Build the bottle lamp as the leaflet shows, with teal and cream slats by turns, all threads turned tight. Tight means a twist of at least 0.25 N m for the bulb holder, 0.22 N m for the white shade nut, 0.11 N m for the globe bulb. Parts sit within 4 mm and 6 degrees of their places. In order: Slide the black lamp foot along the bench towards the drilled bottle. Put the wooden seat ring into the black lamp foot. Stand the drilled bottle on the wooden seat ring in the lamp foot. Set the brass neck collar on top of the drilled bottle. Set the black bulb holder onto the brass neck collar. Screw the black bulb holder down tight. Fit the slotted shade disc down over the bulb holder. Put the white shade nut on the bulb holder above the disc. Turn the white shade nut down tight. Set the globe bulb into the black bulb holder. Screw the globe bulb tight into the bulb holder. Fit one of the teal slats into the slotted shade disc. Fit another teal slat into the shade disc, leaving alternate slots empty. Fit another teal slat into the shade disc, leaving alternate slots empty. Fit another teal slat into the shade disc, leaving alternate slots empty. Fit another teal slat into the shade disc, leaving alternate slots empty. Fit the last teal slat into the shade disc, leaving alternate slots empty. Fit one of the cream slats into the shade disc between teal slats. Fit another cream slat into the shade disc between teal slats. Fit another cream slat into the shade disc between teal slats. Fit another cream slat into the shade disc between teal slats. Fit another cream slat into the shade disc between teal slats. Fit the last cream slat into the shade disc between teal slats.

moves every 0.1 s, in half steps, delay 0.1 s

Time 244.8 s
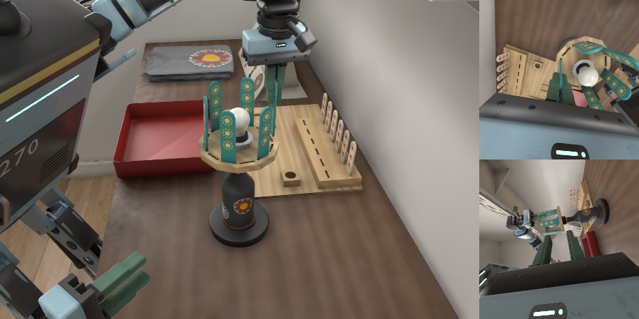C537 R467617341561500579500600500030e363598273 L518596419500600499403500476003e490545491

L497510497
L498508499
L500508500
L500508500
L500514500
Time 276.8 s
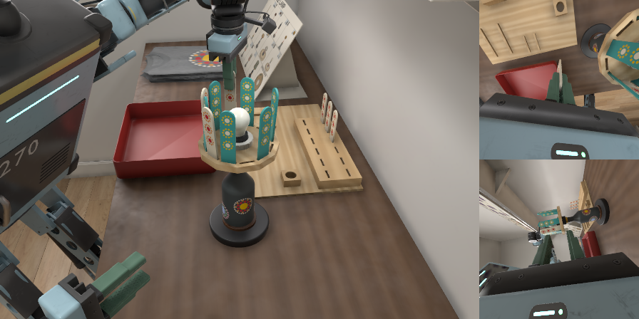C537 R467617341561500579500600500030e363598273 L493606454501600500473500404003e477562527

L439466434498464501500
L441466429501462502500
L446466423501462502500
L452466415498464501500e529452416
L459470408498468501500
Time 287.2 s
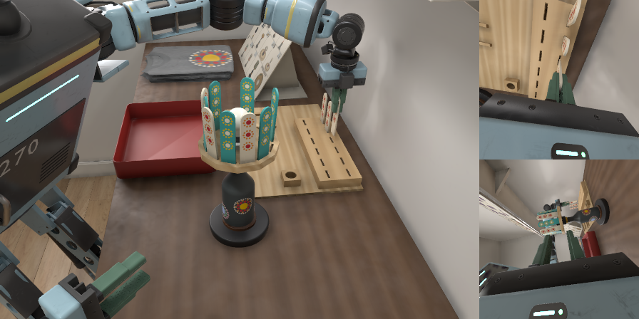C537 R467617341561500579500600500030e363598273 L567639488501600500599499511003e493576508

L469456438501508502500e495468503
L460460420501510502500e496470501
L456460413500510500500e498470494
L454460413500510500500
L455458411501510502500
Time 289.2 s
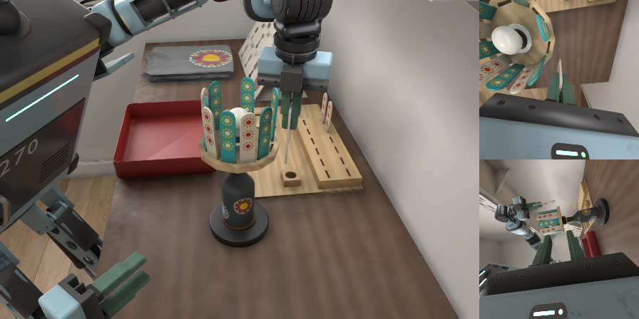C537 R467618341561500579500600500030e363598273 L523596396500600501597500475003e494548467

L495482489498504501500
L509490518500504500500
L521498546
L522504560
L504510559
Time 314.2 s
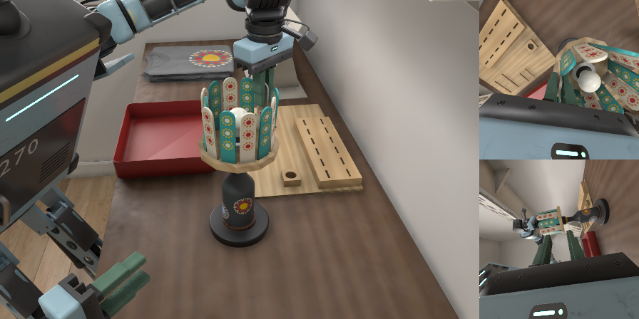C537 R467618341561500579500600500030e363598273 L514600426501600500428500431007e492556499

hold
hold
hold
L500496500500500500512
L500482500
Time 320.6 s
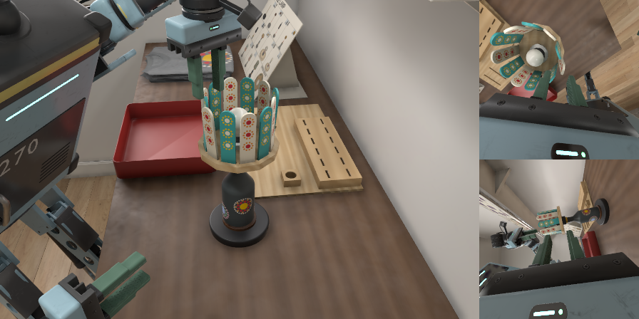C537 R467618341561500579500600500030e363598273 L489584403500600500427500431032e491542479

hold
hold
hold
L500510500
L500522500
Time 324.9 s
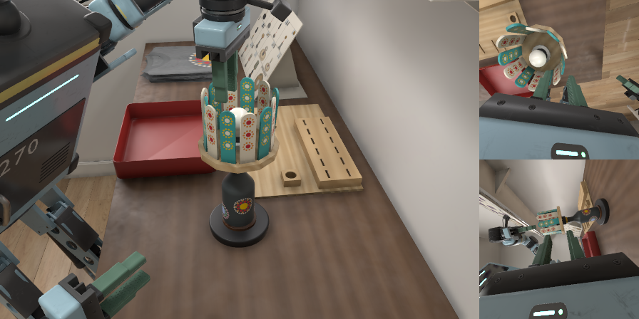C537 R467618341561500579500600500030e363598273 L498583400501600500473500404032e489538476

L519500495500464500500
L519500495500464500500
L517498495499466498500
L517500495499466498500
L517504495500466500500
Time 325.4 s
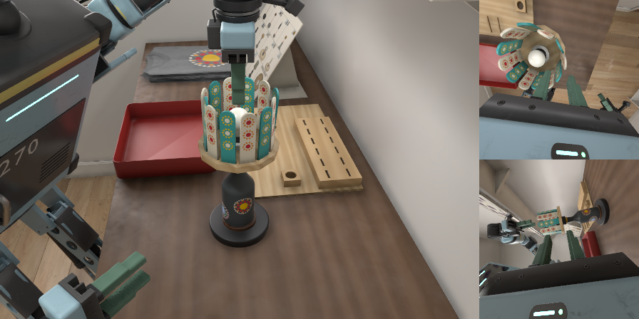C537 R467618341561500579500600500030e363598273 L502583399501600500503500400032e488538474

L515512496500472500500e498496492
L510520497500482500500
L503518497500492500500
hold
L500502500
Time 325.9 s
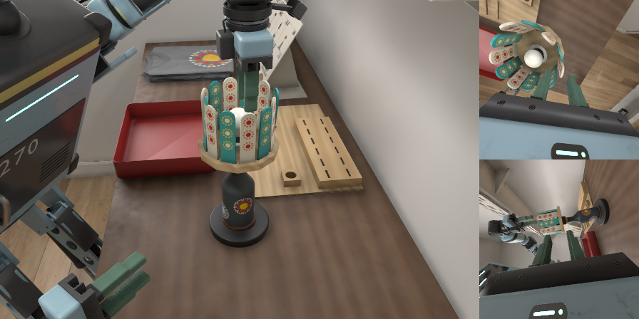C537 R467618341561500579500600500030e363598273 L506586398501600500524500403032e488538473

hold
hold
L500512500
L500524500
L502532501
L502536501
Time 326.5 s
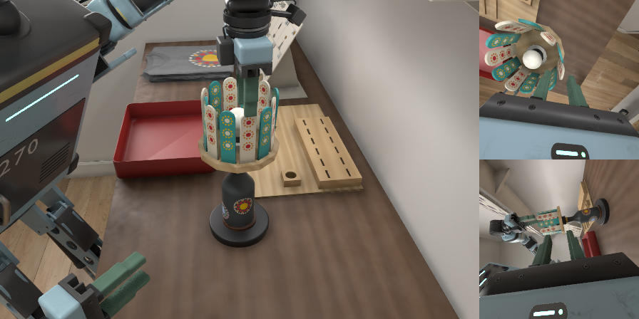C537 R467618341561500579500600500030e363598273 L505589398501600500524500403032e489539473

L500540500
L500538500499500502500
L500532500
L500524500e502504501
L500512500
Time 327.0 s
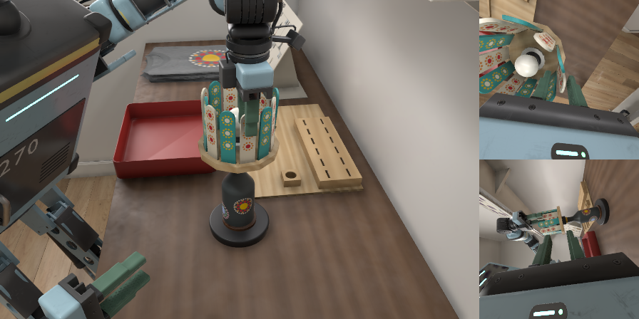C537 R467618341561500579500600500030e363598273 L506599398500600500524500403032e492543474

L500504500
hold
L500500500500500500468
hold
hold
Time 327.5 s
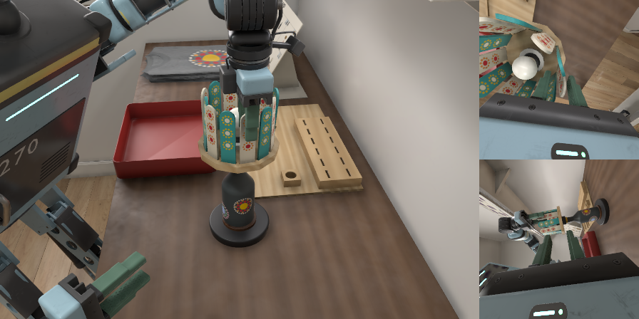C537 R467618341561500579500600500030e363598273 L506600399500600500524500403020e492543474

hold
hold
hold
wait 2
L500500500500500500510
L500500500500500500505
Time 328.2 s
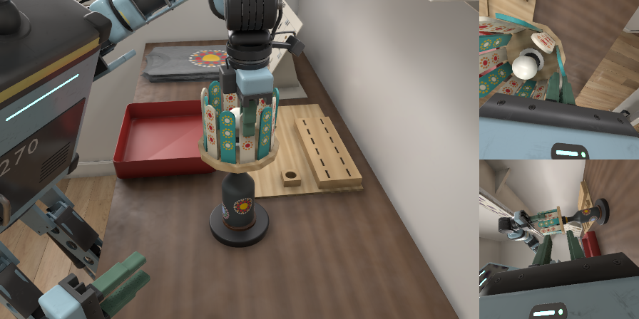C537 R467618341561500579500600500030e363598273 L506600398500600500524500403003e492543474

hold
hold
hold
hold
L500492500500500500512
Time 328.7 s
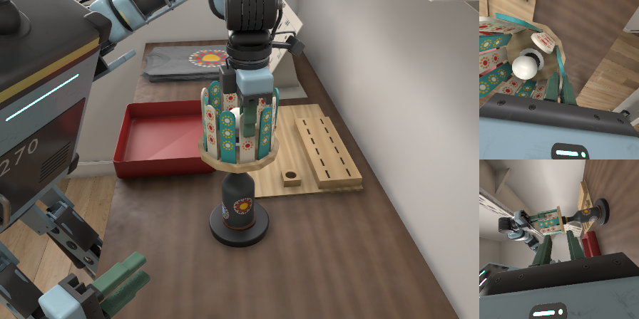C537 R467618341561500579500600500030e363598273 L506600398500600500524500403006e492543474

L500478500
L500458500
L500440500
L500434500
L501440502
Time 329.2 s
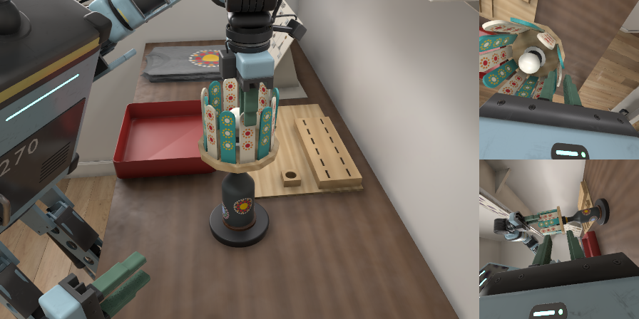C537 R467617341561500579500600500030e363598273 L506590398500600499524499403018e490539474

L495454512502500499540e485478506
L484466525502500499540e485478521
L480474532500500500540
L483480529500500500540
L489490520500500500540
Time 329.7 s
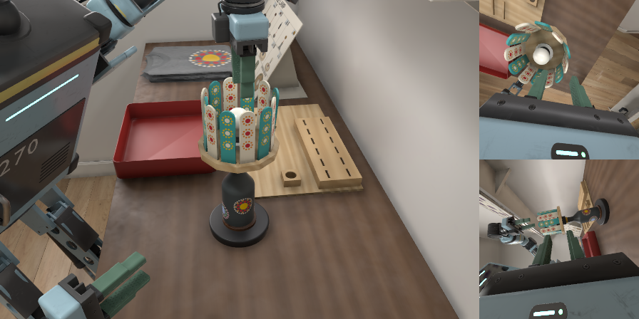C537 R467617341561500579500600500030e363598273 L503580403500600500524500403051e487535477

L494496508500500500540
L498498501500500500540
L500500500500500500532
hold
hold
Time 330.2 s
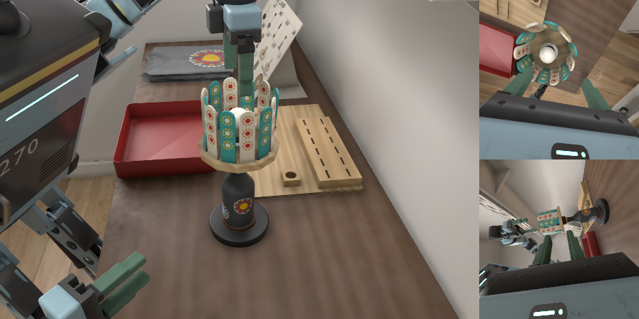C537 R467618341561500579500600500030e363598273 L501578405500600500524500403104e486535480

hold
L496502501500512500500
L492502502500526500500
L488502503500534500500
L486502504500538500460
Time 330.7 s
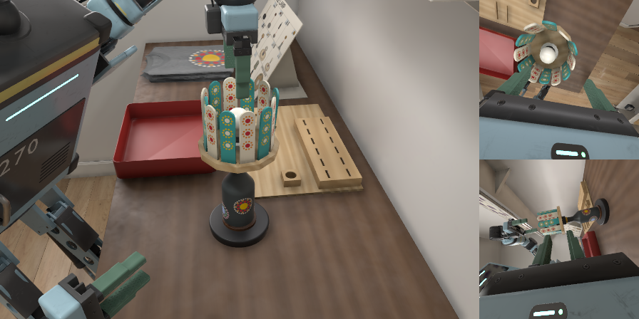C537 R467618341561500579500600500030e363598273 L501579406500600500515500401104e487536481

L487504506500538500460e502504506
L487504506500538500460
L487504506500538500460
L486504504502538499460
L488504503500536500500
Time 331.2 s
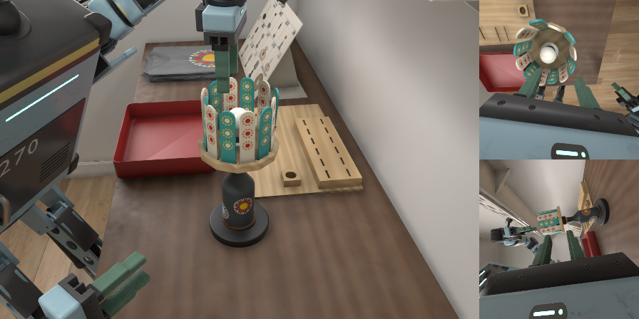C537 R467617341561500579500600500030e363598273 L497579407500600500480500402057e488538482

L486504504501536502500
L487504506501538502500
L487502506500538500500e502504506
L487504506500536500500e500502506
L486504504500536500500
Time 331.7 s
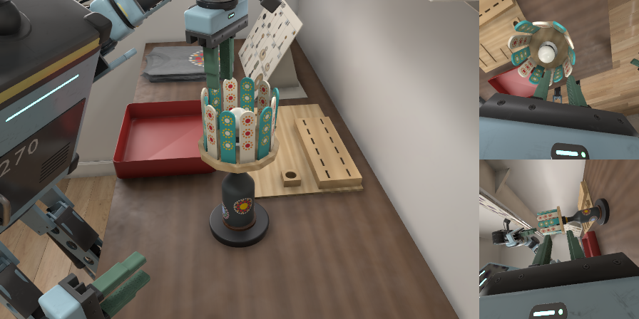C537 R467617341561500579500600500030e363598273 L493580408500600500444500417032e489540484

L486504504500538500500
L487502506500538500500
L487504506500538500500
L486504504500536500500
L488504503500536500500e502504501
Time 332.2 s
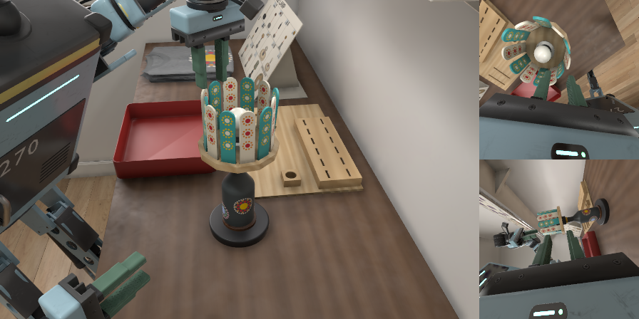C537 R467617341561500579500600500030e363598273 L490581409500600500421500439032e490542485

L488504503500538500500e503504503
L487506506500538500500e503506503
L487508506500536500500
L490516503501526502500
L494522502501514502500
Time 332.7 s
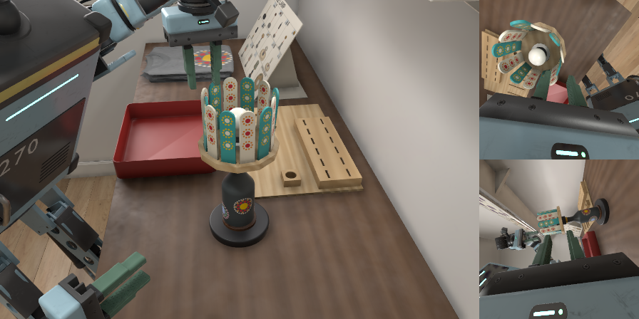C537 R467618341561500579500600500030e363598273 L486583410501600500404501472032e491545485

L498518501
hold
hold
hold
L500510500
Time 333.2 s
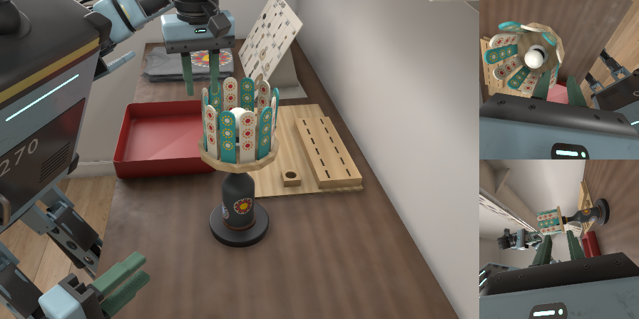C537 R467617341561500579500600500030e363598273 L486586410500600500403500476032e492546486

L500522500
L500534500499500498500
L500538500
L499538498
L498538499
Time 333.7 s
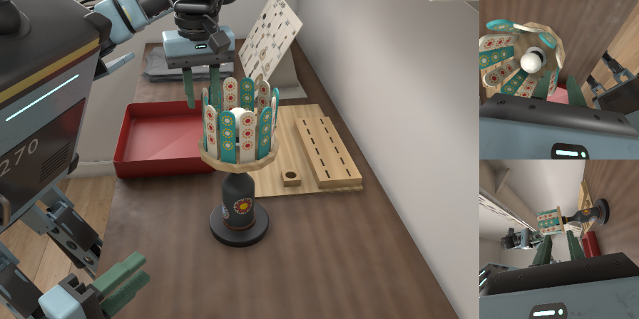C537 R467618341561500579500600500030e363598273 L486594410501600500403501476032e493549486

L500532500
L500524500e501504504
L500514500
hold
hold
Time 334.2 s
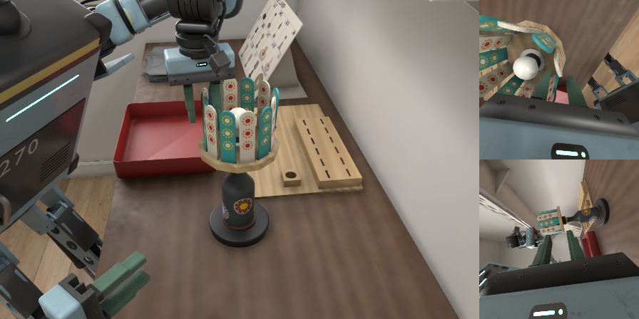C537 R467617341561500579500600500030e363598273 L486600410501600500403501476032e494552486

L500500500500500500468
hold
hold
hold
hold
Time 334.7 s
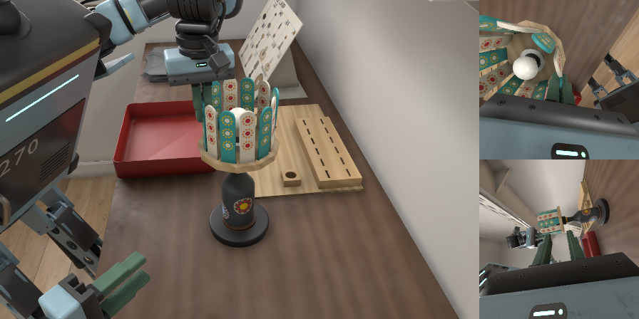C537 R467617341561500579500600500030e363598273 L486600410501600500403501476003e494552486

hold
L500500500500500500505
hold
hold
hold
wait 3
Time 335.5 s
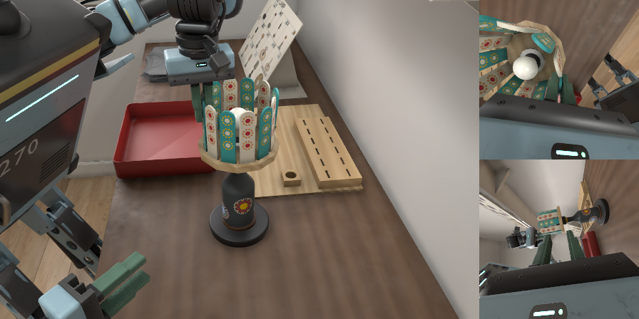C537 R467618341561500579500600500030e363598273 L486600410501600500403501476006e494552486

hold
L500490500500500500512
L500474500
L500454500
L500434500
L504432501500500500514
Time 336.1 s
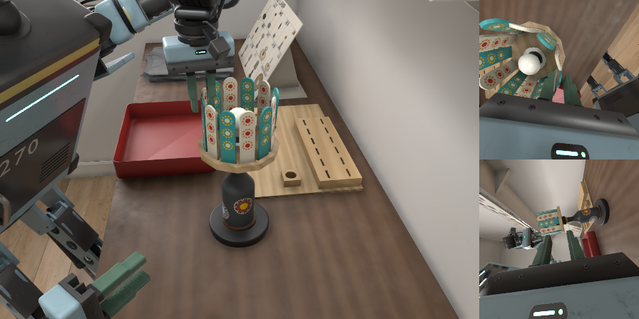C537 R467618341561500579500600500030e363598273 L486593410501600500403501476018e494550486

L513448503
L533472508
L557492513e499504513
L575504517e502510514
L582508519
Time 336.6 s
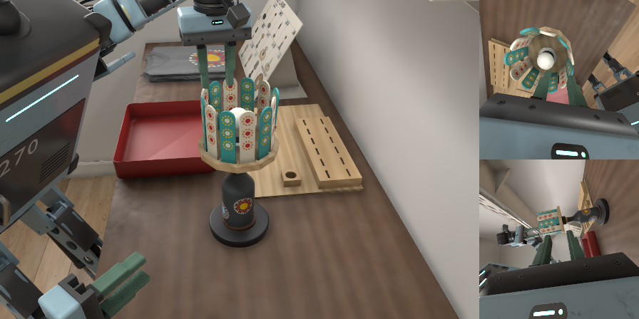C537 R467618341561500579500600500030e363598273 L497584413501600500403500475032e492547488

L582510521
L582508519
L571506516
L551506511
L529504507
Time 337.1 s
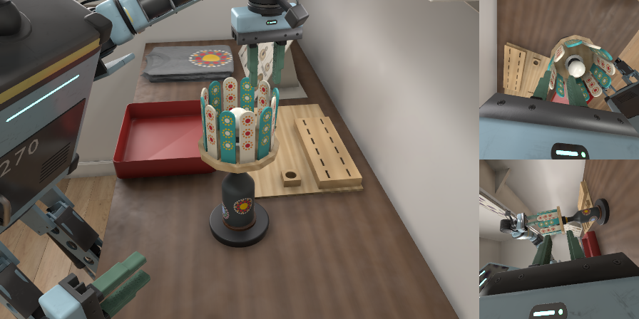C537 R467618341561500579500600500030e363598273 L516586418500600500403500475032e494552489

L513502503
hold
L500500500500500500500
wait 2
L500510500
L500524500
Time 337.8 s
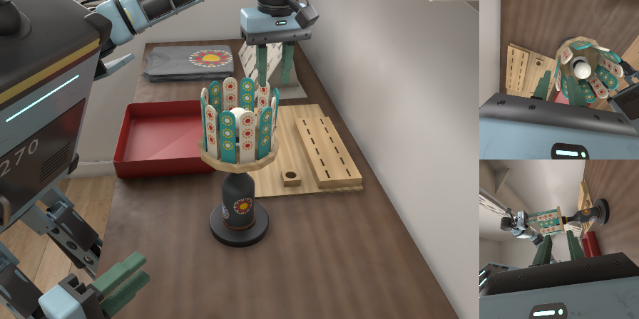C537 R467617341561500579500600500030e363598273 L518587418501600500403501476032e494553489

L500534500e502506506
L498538501
L498538501
L500538500
L500532500
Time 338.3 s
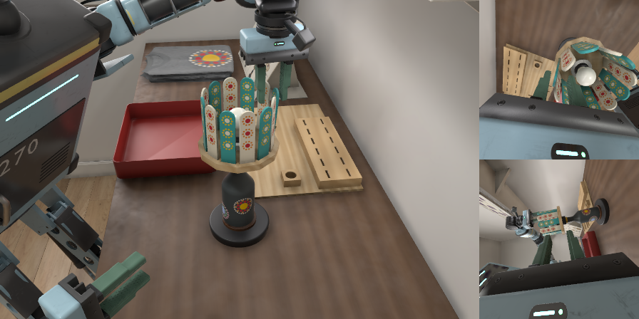C537 R467618341561500579500600500030e363598273 L518597418501600500403501476032e495556491

L500526500
L500514500
L500504500
hold
L500500500500500500468
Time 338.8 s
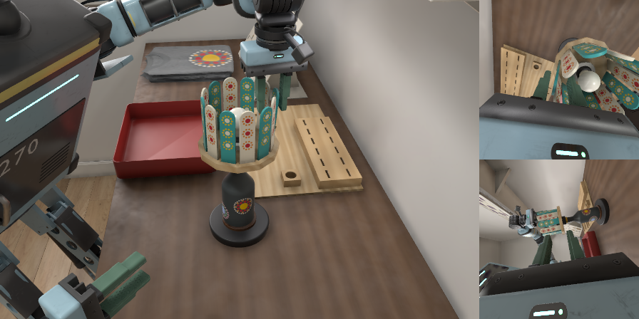C537 R467617341561500579500600500030e363598273 L518600418501600500403501476032e496558491

hold
hold
hold
hold
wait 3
L500500500501500502510
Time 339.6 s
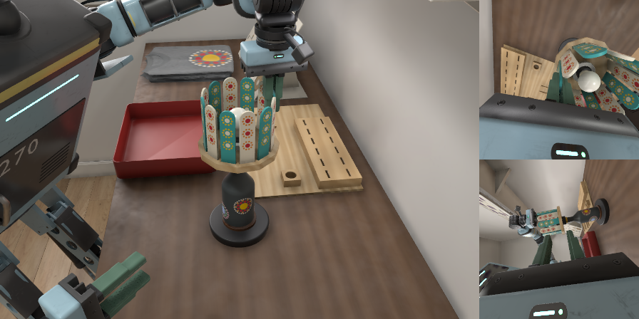C537 R467618341561500579500600500030e363598273 L518600418501600500403501476003e496558491

L500500500501500502505
hold
hold
hold
hold
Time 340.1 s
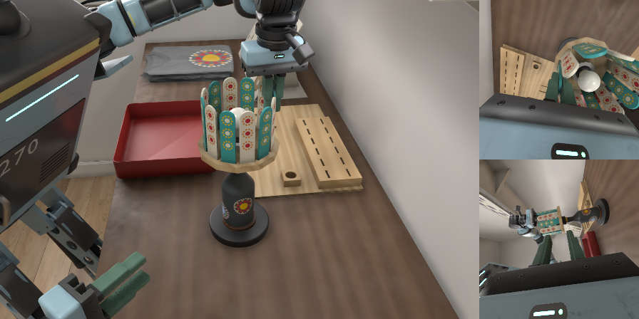C537 R467618341561500579500600500030e363598273 L518600418500600500403500476006e496558491

hold
hold
L500492500500500500514
L500478500
L500458500
L500442500
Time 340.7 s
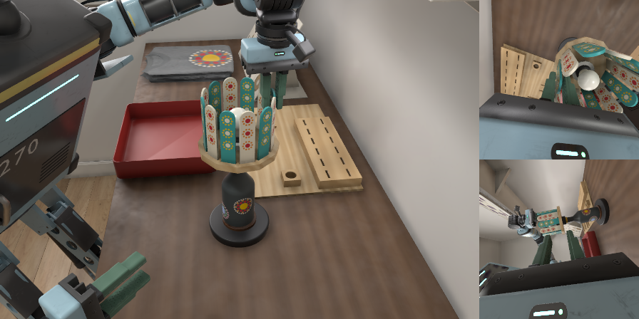C537 R467618341561500579500600500030e363598273 L518598418500600500403500476021e496557491

L500442500
L500454500e492474492
L500474500
hold
hold
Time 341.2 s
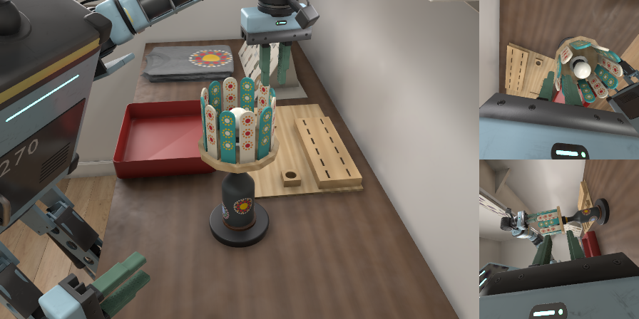C537 R467618341561500579500600500030e363598273 L518585418500600500403500476020e494552488

L500500500
hold
hold
L497500513499492498500
L496500530499482498500
L492498546500472500500
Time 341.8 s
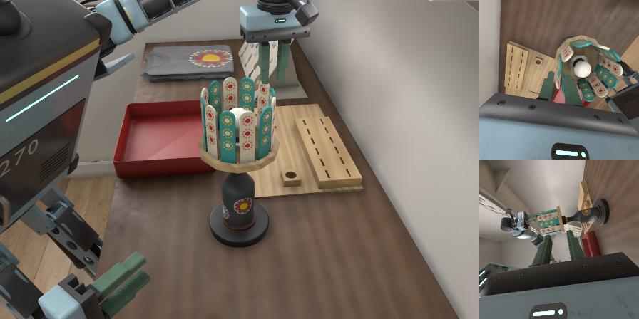C537 R467618341561500579500600500030e363598273 L517585421501600500405501469020e493552492

L489498553501466502540
L490500556500462500540
L489502561500462500540
L489502565500464500540
L486502570500464500540e473506561
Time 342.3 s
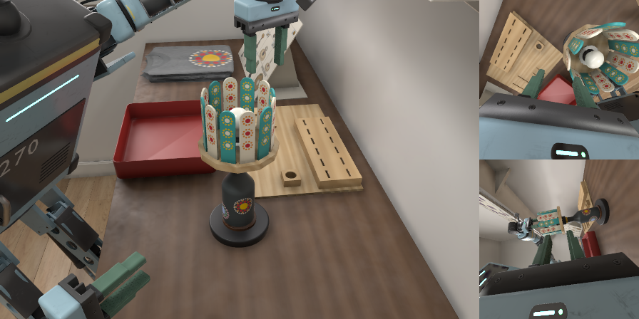C537 R467618341561500579500600500030e363598273 L514585437501600500420500440070e489554506

L485506581502462501530e467512569
L485508589501464502500e462518573
L484514595500466500500
L481514600500468500500
L481516598502470501500
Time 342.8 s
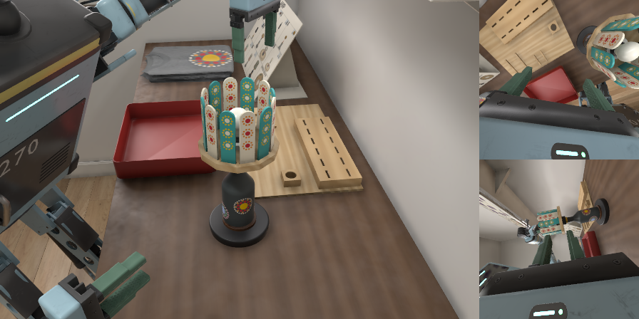C537 R467617341561500579500600500030e363598273 L509588461500600500444500417100e478560526

L485514589500474500500
L489510565500480500500
L493506541502488499500
L497502519502494499500
hold
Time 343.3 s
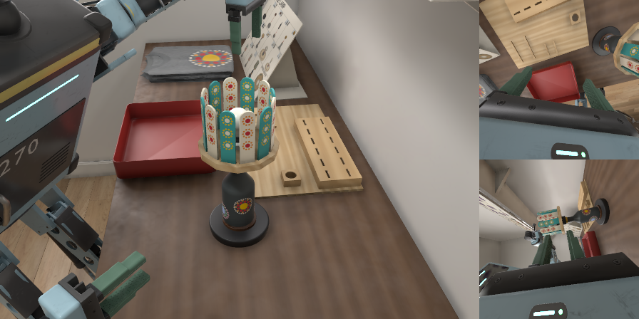C537 R467617341561500579500600500030e363598273 L506591477501600500458500409100e469567536

L500500500
hold
hold
hold
hold
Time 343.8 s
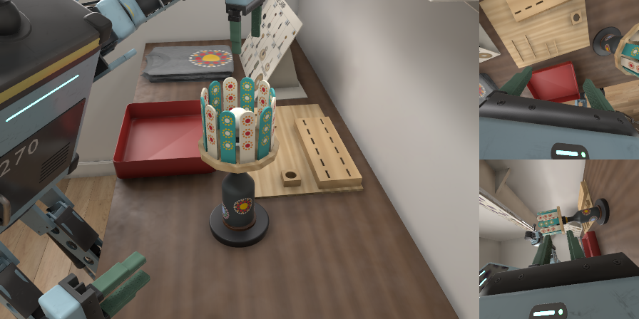C537 R467618341561500579500600500030e363598273 L506591477501600500459500409100e469567536

hold
hold
hold
hold
hold
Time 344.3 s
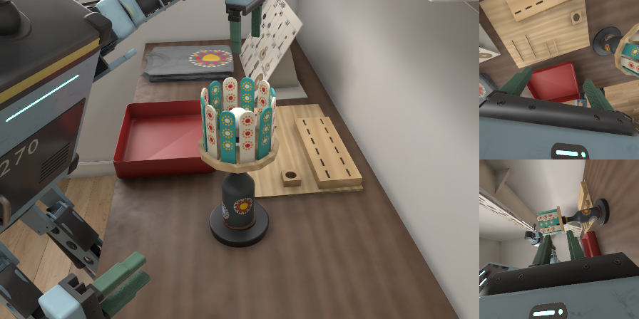C537 R467618341561500579500600500030e363598273 L506591477501600500459500409100e469567536

done
